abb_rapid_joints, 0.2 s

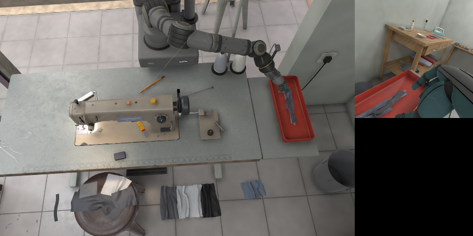R joints -17 64 66 89 62 -46 -62, 381 529 901, -2 49 -87, 95 28 13, 33, tips 13 8 104, 13 70 105, 6 37 62. Torso joints 517. Base. Camera 994 68 1942, -43 0 -91, 5 100 -2
MoveAbsJ [-16.5,64.3,66.4,88.5,62.3,-45.9,-61.6], vmax, fine, tool0;
g_MoveTo 32.7;
Set_thumb [12.5,8.1,104.3];
Set_index [12.9,70.1,105.2];
Set_middle [5.6,36.9,62.1];
Set_torso [517.3];
Set_base [0.0,0.0,0.0];

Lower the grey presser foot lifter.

MoveAbsJ [-12.7,60.3,68.7,93.2,65.4,-46.4,-62.2], vmax, fine, tool0;
Set_thumb [12.6,8.4,104.3];
Set_index [13.0,70.3,105.2];
Set_middle [5.6,37.0,61.7];
